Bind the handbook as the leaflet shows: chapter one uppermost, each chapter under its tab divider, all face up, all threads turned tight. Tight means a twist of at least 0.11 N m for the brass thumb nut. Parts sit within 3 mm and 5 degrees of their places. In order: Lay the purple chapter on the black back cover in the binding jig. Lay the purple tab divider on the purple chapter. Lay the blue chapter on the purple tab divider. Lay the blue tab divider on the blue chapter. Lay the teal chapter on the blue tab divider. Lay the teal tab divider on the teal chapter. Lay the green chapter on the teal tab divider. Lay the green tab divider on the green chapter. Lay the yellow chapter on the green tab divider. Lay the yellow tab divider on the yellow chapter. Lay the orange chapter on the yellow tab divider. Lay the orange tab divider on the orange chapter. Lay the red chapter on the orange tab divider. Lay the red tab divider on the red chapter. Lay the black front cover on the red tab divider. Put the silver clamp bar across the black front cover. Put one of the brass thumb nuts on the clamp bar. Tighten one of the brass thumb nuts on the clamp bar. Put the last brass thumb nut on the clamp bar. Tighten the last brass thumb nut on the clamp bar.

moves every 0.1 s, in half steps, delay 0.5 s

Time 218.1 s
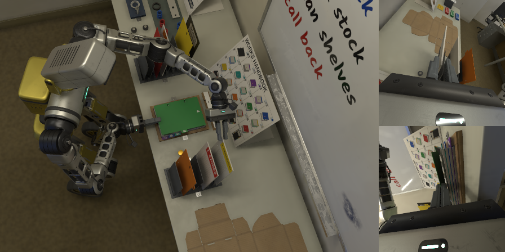C569 R500969425596504527496600499000e430945343 L562917381513552415406480473015e496893468

hold
hold
R498500497 L500496503
R485500483 L502472516
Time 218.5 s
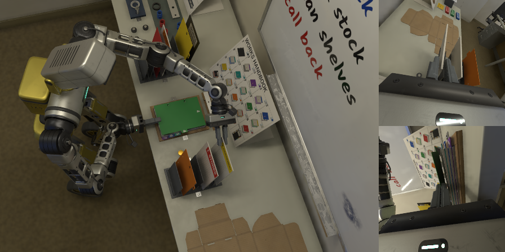C569 R500969425596504527496600499002e430945343 L563919379513552415406480473015e496894466

R474498472 L503446532
R474486474504500492500 L495448561e507484571
R482472486510498483504 L484466583
R492462499514496475500e510496497 L475484602
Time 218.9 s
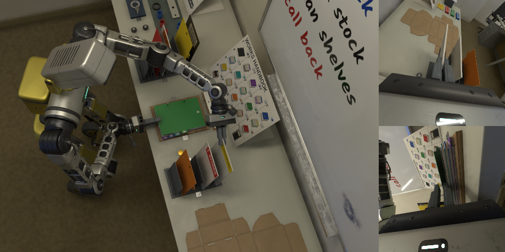C569 R499969424596504528496600499009e430945342 L563919379513552415406480473004e496894467

R499452506517496468503 L473488606
R497448507520496466500 L470492606500500503500
R491450504520496466503 L467492601499500506500
R487452502520496466500 L460492588498498511500
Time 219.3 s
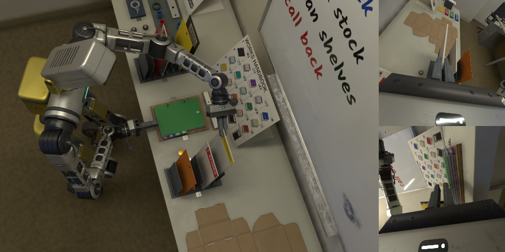C569 R495966420596498528502600502013e427944337 L561909391513552415406480473004e497891480

R484452499520496466503 L454492576496496518500e465498577
R480454497518496467500 L445494560494494526500
R476458495518496467500 L438494550495492534500
R474462494517496468500 L436496544494490536500
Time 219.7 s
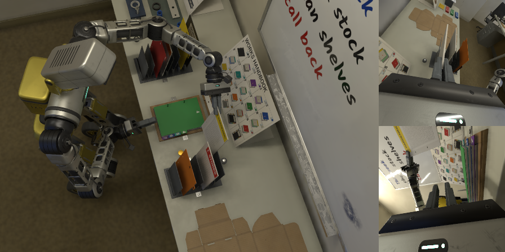C569 R494956421591471529525596516019e430943339 L555907413512552415406478473004e492894502

R475466493514498472500 L437494543494490536500
R486480495510498483500 L436494541494490539500
R496492498504500495503 L435494543494490539500
L435494543493492537500
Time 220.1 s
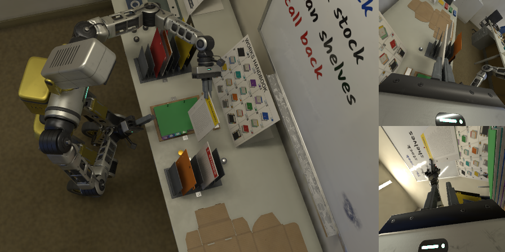C569 R489946420580446526546584529022e433944342 L544906427507551414413461469004e484894517

R500500500500500500500 L439494539493492535500
L463496524496494522500
L487498509
L498500501500500503500
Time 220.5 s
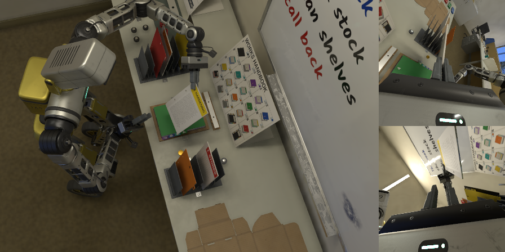C569 R486941419572434523556574536025e434944344 L530905436501549413430438465004e475894528

hold
hold
R516486505500500500494
R533472511500500500489
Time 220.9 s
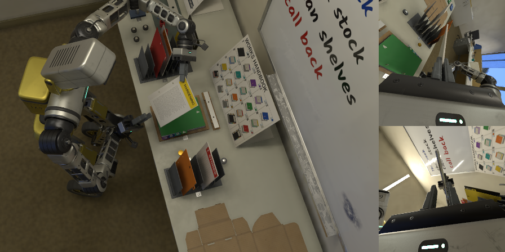C569 R486941419572434523556574536025e434944344 L522904442497546411443426464004e468893534

R542464514
R538466515
R523480508
hold
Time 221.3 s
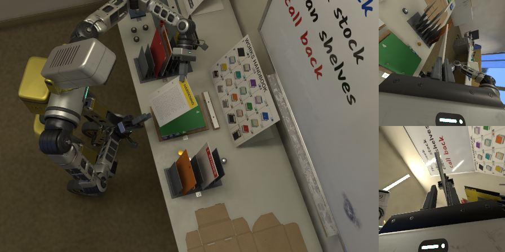C569 R487940419572434523556574536018e434944344 L521904442496546411443426464004e468893534

R500500500
R500500500500500500486
hold
hold
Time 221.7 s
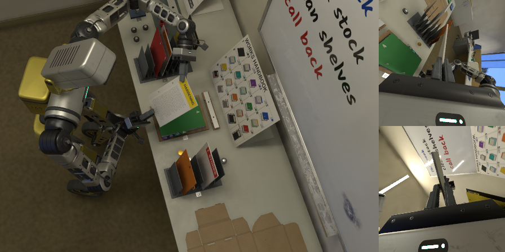C569 R495934422572434523557574536014e438942345 L522904442496546411443426464004e468893534

hold
hold
hold
L500500500500500500511
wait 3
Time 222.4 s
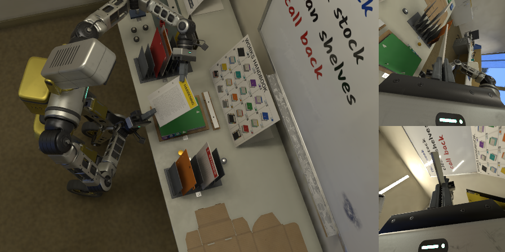C569 R495934422572434523557574536003e438942345 L522904442496546411443426464004e468893534

L500496507
L508476539e491480511
R502502499498500501500 L515458565
R504516499494502512500e499496491 L511472549504502502500
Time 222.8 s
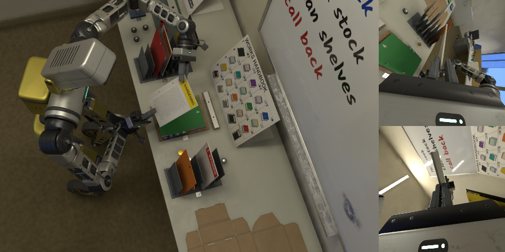C569 R495934422572435523556575536003e438942345 L522904442496546411443426464015e468893534

R509530499486504522500 L503504510511504505500
R512540496482504530500 L497546475520506508500
R514544495482504533500 L494574457529510509500
R512544496482504533500 L494592450534512510500
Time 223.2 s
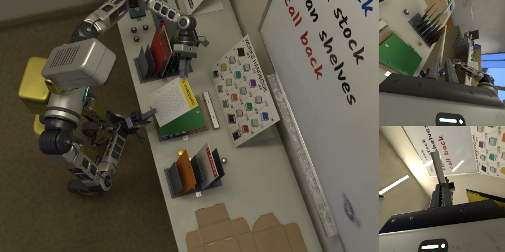C569 R495934422573435523556575535003e438942345 L523899449496546411443426464015e466889536

R510546497482504533500 L495596449536510509500
R512546496482504533500 L494596447536510509500
R509544496482504533500 L494594447535510511500
R508544494481504531500 L495594449535510511500
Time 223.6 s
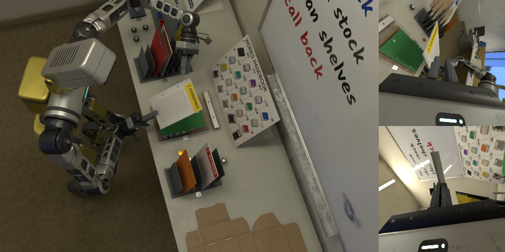C569 R497942421585455527540588524003e435942340 L523907447490557419445429457015e471890532

R509544496482504530500 L494594450534510510500e548510420
R508536497486504525500 L493588453534510510500e543508417
R505526496491502519500 L495576459530508508500e536508420
R502514499495500511500 L497546475518506504500
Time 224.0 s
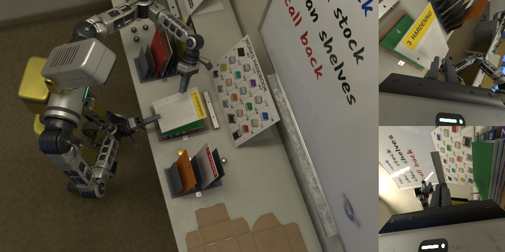C569 R500952421594481529516598510003e432942337 L522927435479575437446437444015e482894520

hold
R500498500 L501500502
hold
hold
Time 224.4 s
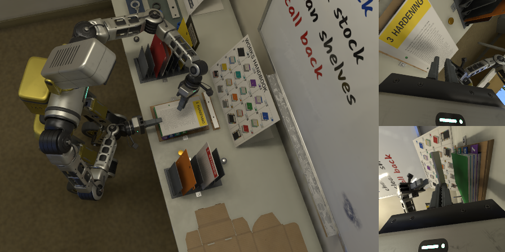C569 R501960420596503527497600500003e431942337 L521946425469586459446449434015e491896503

L500500500
R497500507 L503486518495504494500
R494500522 L508460546487512485500
R492502530e506508525 L513438569481518477500
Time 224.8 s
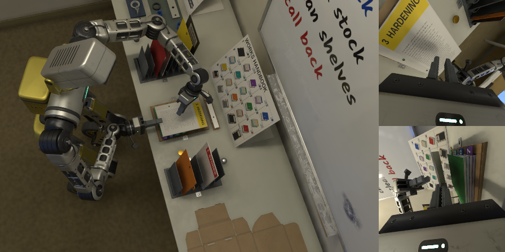C569 R501960420596505528495600499003e431942336 L521948424468587462445450433015e492896500

R495508524e508506521 L514432577480520475500
R498516511 L514434574478520476500
R500522503 L514434574478520476500
R498526501 L512434575478520476500
R500528500 L512434575480520475500
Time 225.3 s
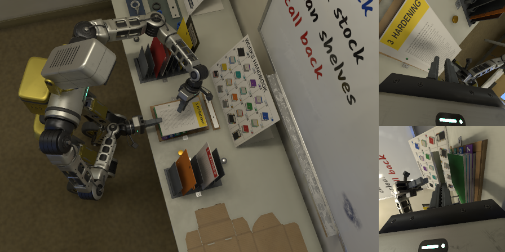C569 R500961423596505527495600499003e431943340 L522942431472586458438450439015e488894510

R500524500 L512434575480520475500
L512434575480520475500
L512440578479518478500
R500500500 L508450583483514480500e465480533
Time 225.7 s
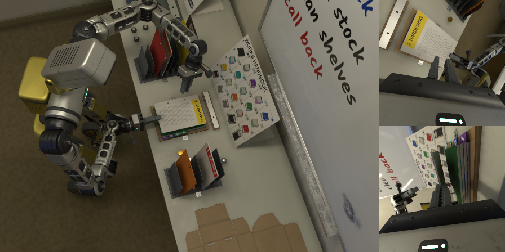C569 R500964425596505528496600499003e431944342 L525928447481583448421455457015e480890524

L506462590485506483500
L503474596488500487500
L501488603490496490500
L499498607494492492500
